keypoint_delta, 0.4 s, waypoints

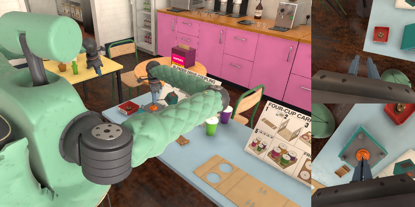R -18 762 1317, 0 100 0, -16 0 99, 4. L -365 634 1444, 8 95 31, 63 20 -75, 24. Base. Camera 946, -1 51 86, 100 1 0

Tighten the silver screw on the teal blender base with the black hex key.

R497500504514500514486500485 B500500500
